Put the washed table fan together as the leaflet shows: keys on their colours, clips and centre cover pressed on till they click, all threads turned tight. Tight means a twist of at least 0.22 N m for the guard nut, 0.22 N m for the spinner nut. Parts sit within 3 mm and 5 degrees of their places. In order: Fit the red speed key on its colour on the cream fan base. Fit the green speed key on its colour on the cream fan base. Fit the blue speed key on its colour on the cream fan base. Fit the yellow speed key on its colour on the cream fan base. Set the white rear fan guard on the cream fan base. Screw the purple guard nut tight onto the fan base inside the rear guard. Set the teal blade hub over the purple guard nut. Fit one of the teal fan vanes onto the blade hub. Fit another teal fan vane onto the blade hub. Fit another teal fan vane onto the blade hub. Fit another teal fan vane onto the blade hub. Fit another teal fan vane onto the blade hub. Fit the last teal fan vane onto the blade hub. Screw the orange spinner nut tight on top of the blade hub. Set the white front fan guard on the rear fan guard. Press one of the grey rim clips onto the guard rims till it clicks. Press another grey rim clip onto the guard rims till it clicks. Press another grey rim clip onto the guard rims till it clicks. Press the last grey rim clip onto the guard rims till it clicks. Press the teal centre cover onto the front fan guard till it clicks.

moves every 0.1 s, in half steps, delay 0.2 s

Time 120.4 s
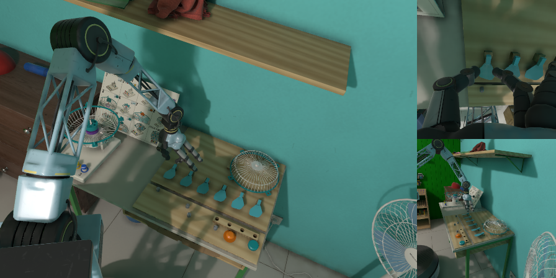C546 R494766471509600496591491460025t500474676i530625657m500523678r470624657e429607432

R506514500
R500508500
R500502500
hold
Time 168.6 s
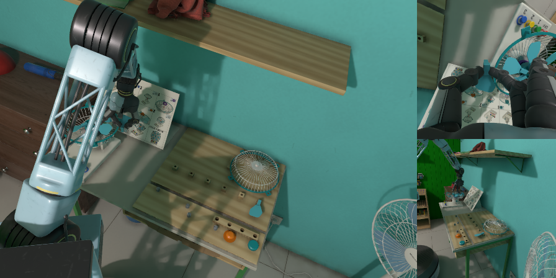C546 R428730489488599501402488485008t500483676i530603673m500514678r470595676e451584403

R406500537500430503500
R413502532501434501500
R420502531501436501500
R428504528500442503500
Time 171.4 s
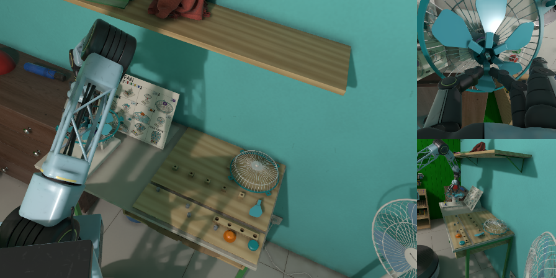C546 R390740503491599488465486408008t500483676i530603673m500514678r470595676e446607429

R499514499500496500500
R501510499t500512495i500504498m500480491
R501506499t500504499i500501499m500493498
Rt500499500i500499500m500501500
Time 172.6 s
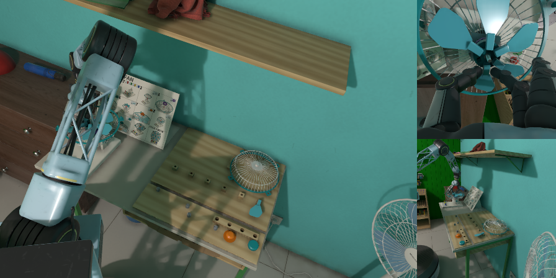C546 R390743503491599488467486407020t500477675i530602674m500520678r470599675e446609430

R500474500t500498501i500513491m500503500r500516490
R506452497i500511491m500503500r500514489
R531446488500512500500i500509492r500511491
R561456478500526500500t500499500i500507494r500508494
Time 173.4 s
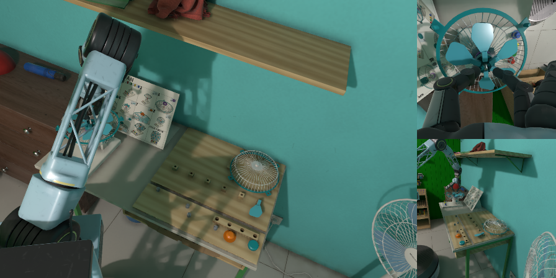C546 R406731496489599491445486418026t500475676i530624657m500524678r470624657e453596416

R621498456499562499500
R621502456500566500500r500500499
R621506453500568500500
R621510453499572499500r500501499
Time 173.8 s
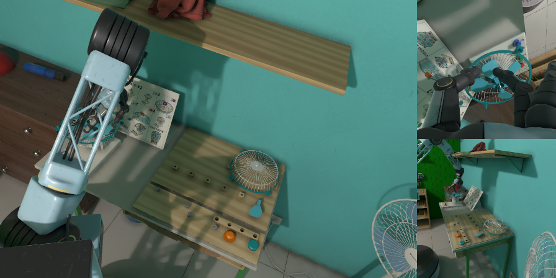C546 R430731488486599497416487448026t500474676i530624657m500524678r470624658e459588404

R620514454499576499500
R618518456499578499500
R620520454499580499500
R620520454499584499500
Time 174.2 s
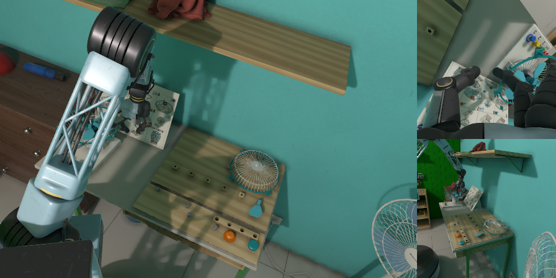C546 R454734479487599503401487498026t500474676i530624657m500524678r470625656e463583395

R618522456499586499500
R617524455499586499500
R617526455499588499500
R615526456499588499500
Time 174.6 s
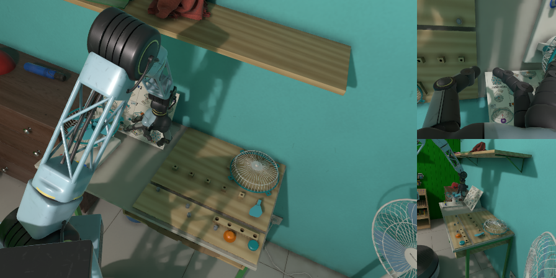C546 R478738470491599509417487555026t500474676i530624657m500524678r470625657e465582390

R615526456499588499500
R617528457499590499500
R617528457499590499500
R615528459499590499500
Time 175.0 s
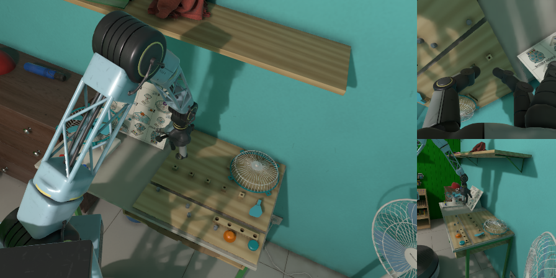C546 R502744461497599512466488593026t500474676i530624657m500524678r470625657e468584391

R615526456500588500500
R615526456500588500500
R617528457500586500500
R615528459499584499500
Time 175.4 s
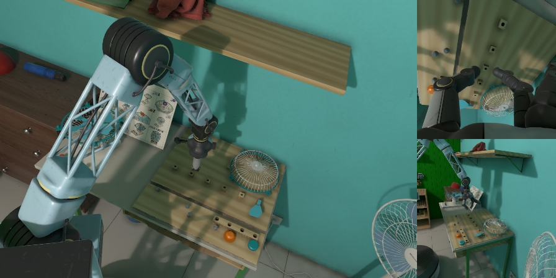C546 R526749452504599511528488595026t500474676i530624657m500524678r470625657e472589396

R615528459499582499500
R615528459500582500500
R617528460500578500500
R614528460500576500500
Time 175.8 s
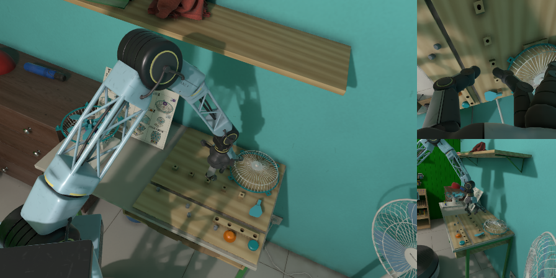C546 R552755442509599506581490557026t500474676i530624657m500524678r470625657e478598403

R607526462500572500500
R600524463500568500500
R593522468500564497500
R584520471500560497500
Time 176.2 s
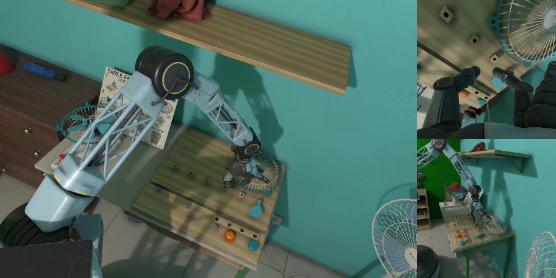C546 R572760435509600501598491517026t500474676i530624657m500524678r470625657e486611410

R572518475500554497500
R562518477501550499500
R551520482501546499500
R541520484500540500500
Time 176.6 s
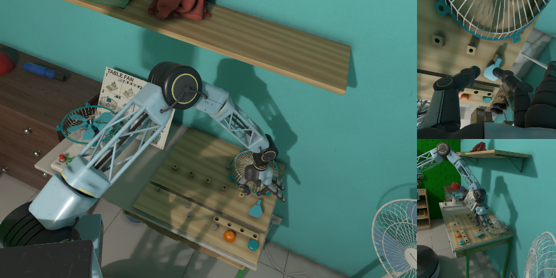C546 R587764430510600497597490477026t500474676i530624657m500524678r470625657e492622414

R530520490500524500500
R518520493501510499500
R508512497
hold
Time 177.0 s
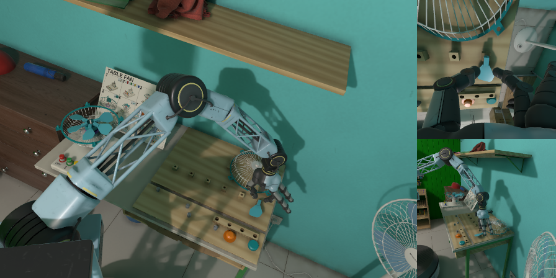C546 R594768427509600496591491459026t500474676i530624657m500524678r470625657e496630415

hold
R499500499
hold
hold
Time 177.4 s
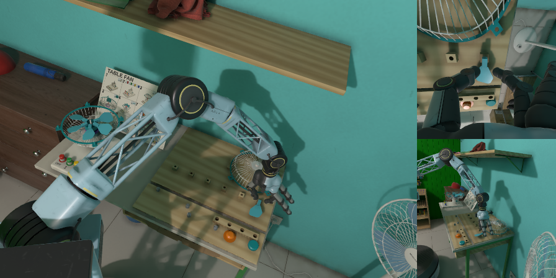C546 R594768427509600496590490459026t500474676i530624657m500524678r470625657e496630415

R499512501497500500500
R499524501
R499534501
R501530499
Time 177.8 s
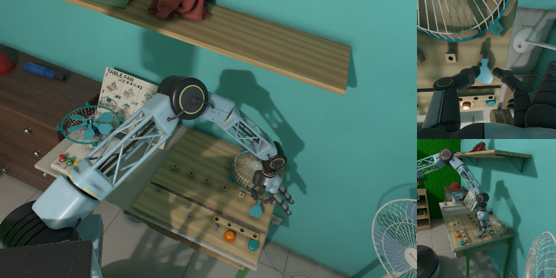C546 R594771427509599495591490459026t500474676i530624657m500524678r470625657e496632416

R500526500
R500520500t500502500m500498500
R500512500t500505500m500495500
hold
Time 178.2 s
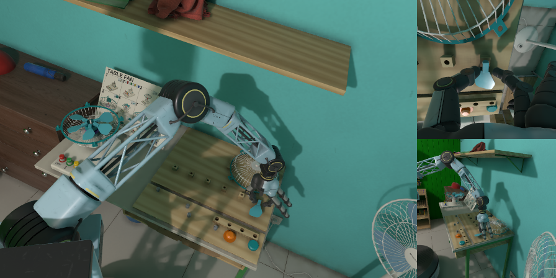C546 R594776427509599495591490459025t500475676i530624657m500523678r470625657e498636417

R500502500t500505500m500495500
Rt500505500m500495500
Rt500505500m500495500
R500500500t500499500m500495500
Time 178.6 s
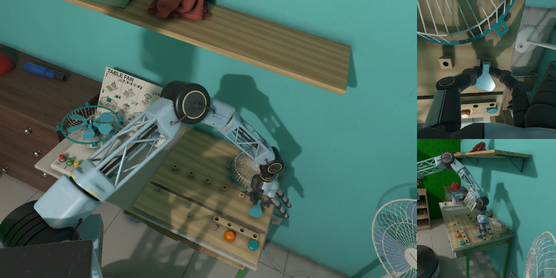C546 R594777427509599495591490459014t500480676i530624657m500518678r470625657e498636417

Rt500503499m500496498
Rt500509496i500496503m500487494r500495505
Rt500515494i500493506m500480490r500493506
R500490500t500517493i500493506m500478490r500493506
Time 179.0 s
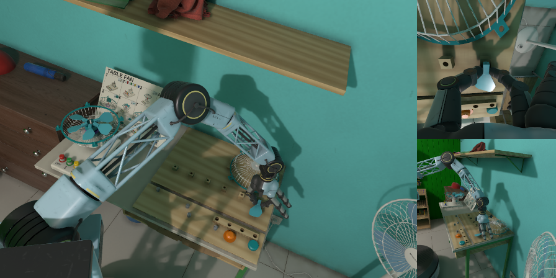C546 R594777427509599495591490459010t500481676i530623658m500514678r470624657e498636417

R499468499i500492506m500478490r500492506
R486450506500496500500i500492506r500492506
R463440515500486500500i500492506r500492506
R431444528500474500500i500492505r500492505
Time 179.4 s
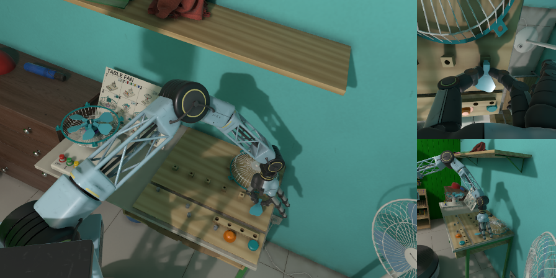C546 R593772427509599495591490460008t500483675i530614666m500514677r470615665e497632416

R403450540500464500500i500492505r500492505e429422507
R383458545499456501500i500494504r500492505
R375462551497452500500i500493504r500492505
R372464551497448500500
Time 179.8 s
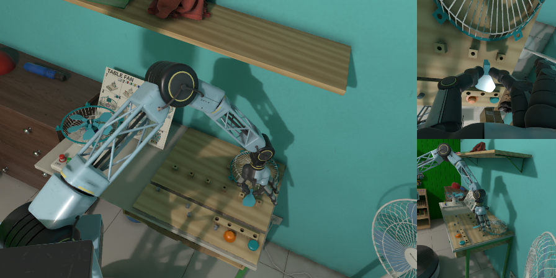C546 R576762435510599498598489482008t500483675i530605672m500514677r470605671e484617417

R371466553499444501500i500498501r500497501
R371466553499438501500i500498501r500499500
R372466551499436501500
R371464553500434500500r500497501
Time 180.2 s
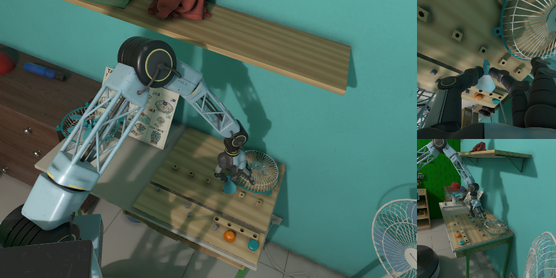C546 R550755445511599501597489521008t500483675i530601674m500514677r470599675e469602414

R371464553500430500500
R372466551499428501500i500499500r500496501
R372466551499426501500
R372466551499424501500i500498500
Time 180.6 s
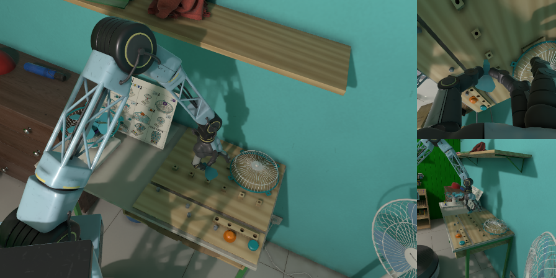C546 R521747457510599507572488569008t500483675i530598675m500514677r470595676e457590407

R372464551500422500500i500497501
R373466553500422500500
R373466553500422500500
R373466553500422500500
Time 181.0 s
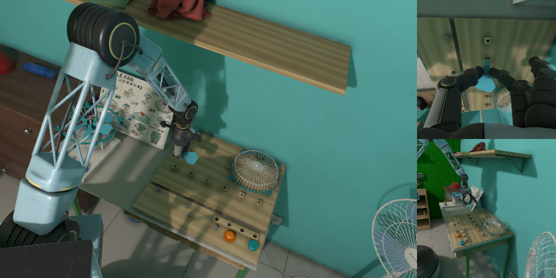C546 R498741466507599511531488594008t500483675i530596676m500514677r470595676e449582401

R372468551500422500500
R372470551501422501500
R372472554501422501500
R372472554501424501500
